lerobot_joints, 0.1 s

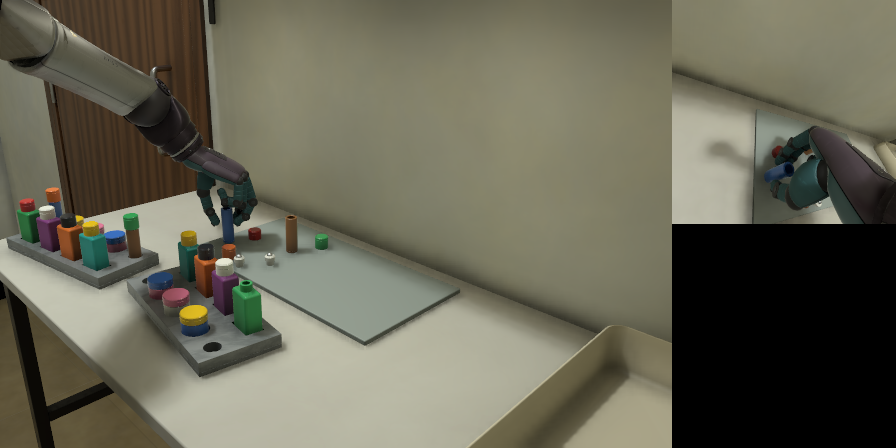R joints -36 43 -12 75 -33 49 81, 645 216 53, 0 0 -100, 83 -55 0, 20, tips 15 28 124, 24 62 126, 6 64 125, -10 40 66, -21 39 60. Torso joints 632. Base. Camera 32 -572 430, 70 61 -37, 66 -75 1
{"j1.pos": -36.2, "j2.pos": 42.9, "j3.pos": -12.0, "j4.pos": 74.7, "j5.pos": -32.6, "j6.pos": 49.0, "j7.pos": 81.0, "grip.pos": 21, "thumb_x.pos": 15.3, "thumb_y.pos": 27.7, "thumb_z.pos": 124.5, "index_x.pos": 23.6, "index_y.pos": 62.1, "index_z.pos": 125.8, "middle_x.pos": 6.3, "middle_y.pos": 64.2, "middle_z.pos": 125.2, "ring_x.pos": -9.9, "ring_y.pos": 40.2, "ring_z.pos": 65.8, "little_x.pos": -21.1, "little_y.pos": 38.9, "little_z.pos": 59.6, "t1.pos": 631.8, "forward.pos": 0.0, "left.pos": 0.0, "turn_left.pos": 0.0}

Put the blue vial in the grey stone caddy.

{"j1.pos": -36.2, "j2.pos": 42.9, "j3.pos": -12.0, "j4.pos": 74.7, "j5.pos": -32.6, "j6.pos": 48.9, "j7.pos": 81.0, "grip.pos": 0, "thumb_x.pos": 15.3, "thumb_y.pos": 32.7, "thumb_z.pos": 124.5, "index_x.pos": 23.6, "index_y.pos": 56.1, "index_z.pos": 125.8, "middle_x.pos": 6.3, "middle_y.pos": 59.2, "middle_z.pos": 125.2, "ring_x.pos": -9.9, "ring_y.pos": 40.2, "ring_z.pos": 64.9, "little_x.pos": -20.9, "little_y.pos": 38.8, "little_z.pos": 59.7, "t1.pos": 631.8, "forward.pos": -0.1, "left.pos": 0.2, "turn_left.pos": 0.0}
